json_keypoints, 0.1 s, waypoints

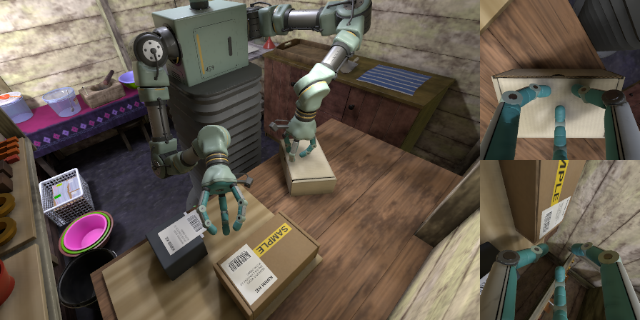R 554 -320 969, 80 -47 -37, 32 -19 93, 42, tips 0 -29 147, 25 15 147, -25 14 147. L 450 43 907, -5 -7 -100, -99 9 4, 36, tips 0 29 145, 21 -12 145, -21 -12 144. Base. Camera 809 -439 1435, -60 42 -68, 62 78 -6
{"right": {"points": [457.8, -263.5, 1013.4, 544.0, -313.8, 939.9, 564.0, -325.5, 997.5], "thumb": [0.0, -29.4, 146.7], "index": [25.0, 14.5, 146.7], "middle": [-25.0, 14.3, 147.0]}, "left": {"points": [456.4, 52.0, 1026.5, 422.4, 45.7, 908.2, 478.1, 40.5, 905.7], "thumb": [0.0, 28.9, 145.2], "index": [21.2, -12.5, 144.5], "middle": [-21.4, -12.2, 144.2]}, "base": [0.0, 0.0, 0.000]}

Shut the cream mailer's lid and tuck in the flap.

{"right": {"points": [457.2, -265.1, 1013.8, 543.8, -314.8, 940.3, 563.7, -326.4, 997.7], "thumb": [0.0, -30.2, 146.9], "index": [25.0, 14.4, 146.7], "middle": [-24.9, 14.7, 147.1]}, "left": {"points": [443.0, 34.6, 1022.4, 413.4, 45.6, 901.1, 485.1, 38.9, 904.5], "thumb": [0.0, 34.2, 146.6], "index": [29.1, -17.2, 147.0], "middle": [-29.6, -16.6, 146.5]}, "base": [0.1, 0.2, -0.001]}
